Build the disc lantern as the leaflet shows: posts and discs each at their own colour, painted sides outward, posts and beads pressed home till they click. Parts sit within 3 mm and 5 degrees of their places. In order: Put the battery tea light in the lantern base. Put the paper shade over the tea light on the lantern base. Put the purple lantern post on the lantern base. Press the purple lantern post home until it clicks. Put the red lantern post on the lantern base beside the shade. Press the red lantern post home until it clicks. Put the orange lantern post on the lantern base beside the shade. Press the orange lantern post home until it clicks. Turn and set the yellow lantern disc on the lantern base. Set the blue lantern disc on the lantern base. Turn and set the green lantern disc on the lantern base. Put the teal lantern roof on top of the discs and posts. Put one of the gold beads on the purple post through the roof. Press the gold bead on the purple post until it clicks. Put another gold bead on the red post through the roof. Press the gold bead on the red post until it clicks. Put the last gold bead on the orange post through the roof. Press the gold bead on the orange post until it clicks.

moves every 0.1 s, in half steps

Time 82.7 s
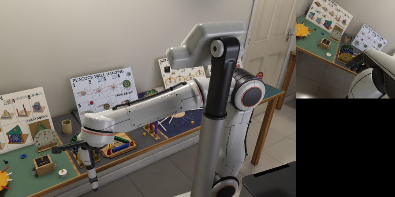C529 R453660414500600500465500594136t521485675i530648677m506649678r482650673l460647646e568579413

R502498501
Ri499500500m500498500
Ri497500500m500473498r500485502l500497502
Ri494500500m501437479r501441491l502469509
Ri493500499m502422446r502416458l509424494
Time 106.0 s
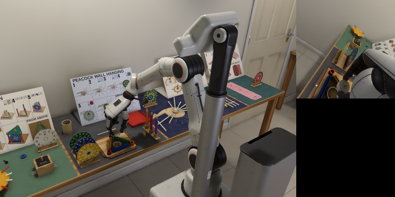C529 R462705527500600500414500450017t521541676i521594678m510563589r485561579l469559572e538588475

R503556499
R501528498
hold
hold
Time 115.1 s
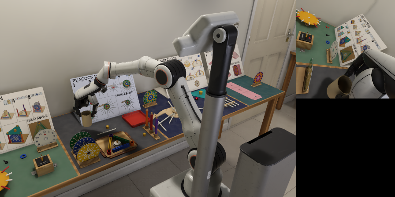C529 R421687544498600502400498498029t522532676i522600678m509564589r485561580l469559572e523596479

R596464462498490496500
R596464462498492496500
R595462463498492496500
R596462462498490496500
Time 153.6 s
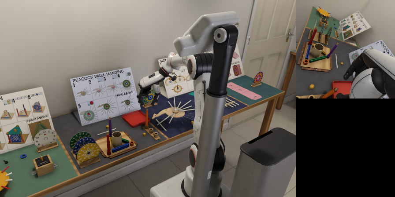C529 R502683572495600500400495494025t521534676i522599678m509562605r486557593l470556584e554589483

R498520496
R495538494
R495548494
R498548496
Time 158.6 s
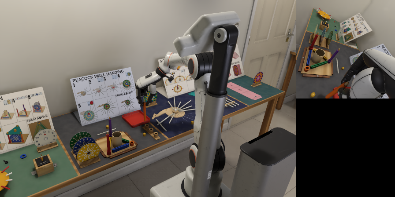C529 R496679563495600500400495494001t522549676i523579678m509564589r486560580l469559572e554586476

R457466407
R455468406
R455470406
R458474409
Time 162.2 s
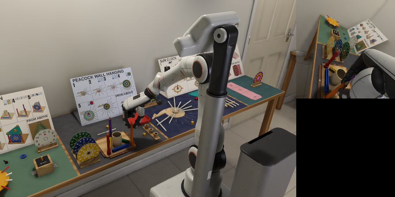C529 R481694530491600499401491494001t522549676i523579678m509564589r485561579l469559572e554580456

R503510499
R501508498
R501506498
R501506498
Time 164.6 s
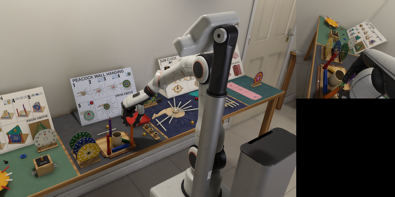C529 R481691530491600499401491494008t521546676i522588678m509561602r486557592l470556584e555580455

R501498498m500500503
Rm500501503r500500502
Rr500500501
Rt500502500i501497500m499501501
Rt500504500i501495500
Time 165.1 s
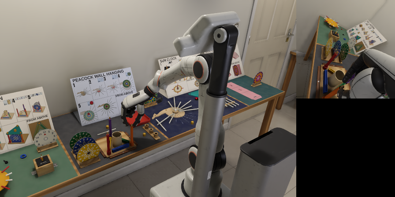C529 R480691530491600499401491494007t521546676i522588678m509561605r486557594l470556584e555580455

Ri501495500
Rt500504500i501495500
Rt500503500i501495500
Rt500503500i500495500m501500501
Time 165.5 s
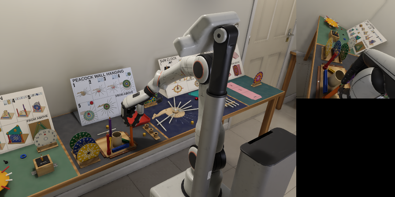C529 R480691530491600499401491494000t522551676i524581678m508562605r486557594l470556584e555580455

Rt500504500i500495500
Rt500501500
Rt500503499i500495498m500500499r500500499
Rt500508497i501491496m500500496r500500496l500500497
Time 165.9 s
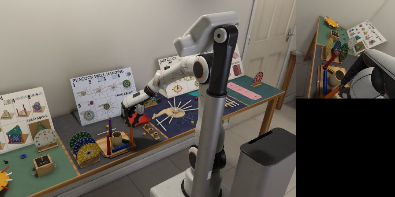C529 R480691530491600499401491494000t522551677i523578679m509562606r486557594l470556584e555580455

Rt501513496i502489496m500499495l501500496
Ri502490496m500500495r500500496l501501496
Ri502489496m500500495r500500496l501501496
Rm500500495r500500496
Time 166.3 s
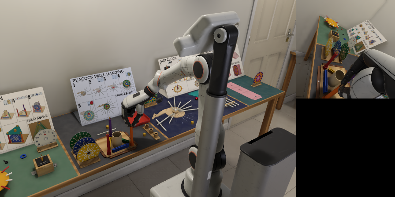C529 R480691530491600499401491494000t521553676i523577678m509561599r486557588l470557579e555580455

Rm500500496r500501496l500501497
R500500500m500500496r500501496l500501497
R500504500m500500496r500501496l500501497
R500510500m500500496r499501496l500501497
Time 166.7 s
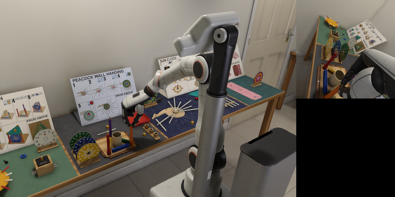C529 R480692530491600499401491494000t521553676i523577678m509562594r486558583l470558575e555580455

R501516498m500501496l500501497
R501520498r499502498
R501520498
Ri502488496m500501498r500502499
hold
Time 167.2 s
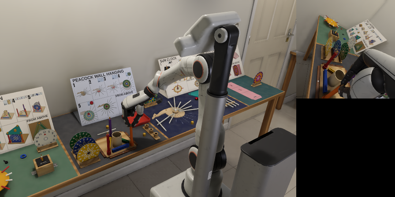C529 R480692530491600499401491494000t521554676i523577678m509563590r486560580l469559573e554580456

hold
R501512498t501505498i501494498
R501506498t499500500i499500500m500499501r500499500
R501500498t500499500i500501500
R501494498t500499500i500502500
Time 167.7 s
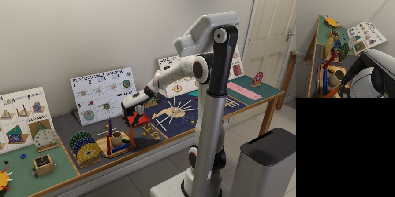C529 R480692530492600499401492494000t521552676i523578678m509563590r486559580l469559572e555580455

R501494498t500498500i500502500
Rt500498500i499503500
hold
Rt501499500i500502500
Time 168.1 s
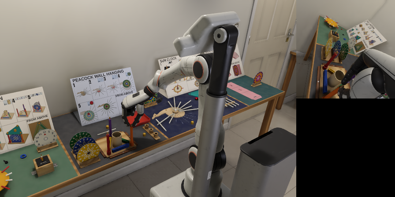C529 R480691530491600499401491494002t521549676i523581678m509563590r486559580l469559572e555580455

R503496499
R501478498500506500500t501500499
R498454499500512500500
R483444486502522501500
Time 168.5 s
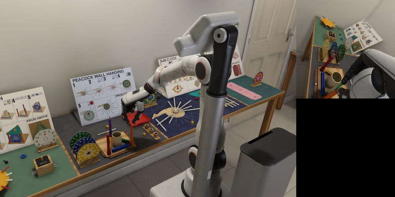C529 R480685530491600500400491501002t522549675i523581678m509563590r486559580l469559572e556579452

R461448471502530501500t499501501i499502500m500499507r500500505l501498505
R441460455500534500500t499500501i499503500m500499506r500499505l500498504
R430468450500536500500m499500511r500498510l500497508
R433476452502532501500m499500508l501499506
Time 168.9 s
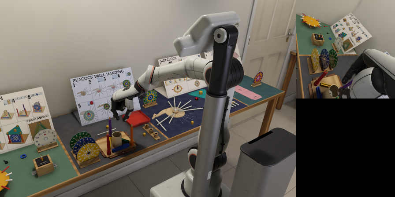C529 R465676520492600502405492529003t521549676i522584678m509562601r486557590l469556580e563579438

R440478457502528501500m499500507r500499506l501500504
R443482459502526501500r500500503l501500502
R448484462501522503500m500500502r500500503l500500502
R453486466501520503500m500500502l500500502
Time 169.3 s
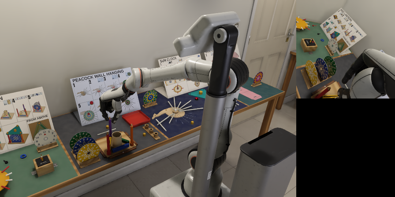C529 R455674513493600503410492544003t521549676i522584678m509561604r486557593l470556583e565579437

R455486467501520503500l500500502
R455486467502520501500
R455486467502520501500
R454486468499520502500
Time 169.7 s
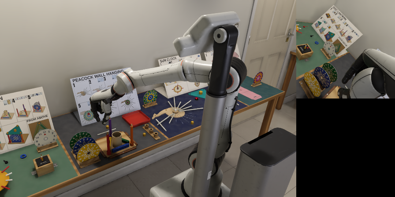C529 R445671506494600505418492557003t521549676i522584678m509561606r486557594l469556584e565579438

R454488468499522502500
R452492465499526502500
R448496462500528500500
R449508465500530500500
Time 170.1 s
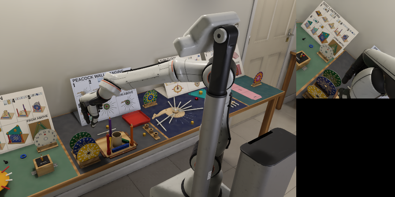C529 R434670498495600506431492572003t521549676i522584678m509561606r486557594l469556584e559578441

R455524470502534501500
R470548480502534501500
R487570491500532500500
R498574499499526502500
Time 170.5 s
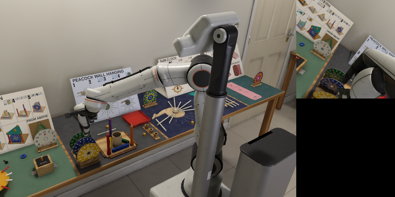C529 R428682495497600507451492587003t521549676i522584678m509561606r486557594l469556584e546580444

R503560499499516502500
R503534499
hold
hold
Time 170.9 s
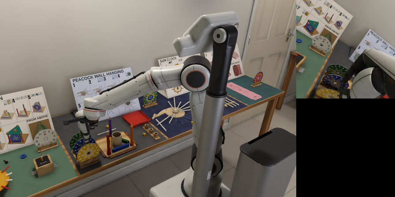C529 R428688495496600507455492589003t521549676i522584678m509561606r486557594l469556584e541581445

hold
hold
hold
R511510502
R517522504501498498500
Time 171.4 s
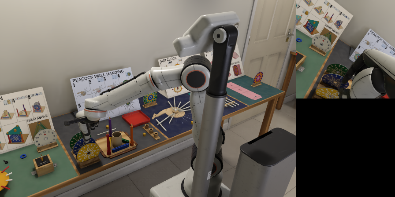C529 R429690495497600507455492589003t521549676i522584678m509561606r486557594l469556584e541581445

R512530503
R505528503
R502530504
R501528503
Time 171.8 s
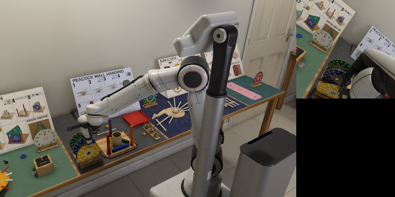C529 R430697496497600507454492589003t521549676i522584678m509561606r486557594l469556584e539581446

R502528501
R502524501
R502514501
hold
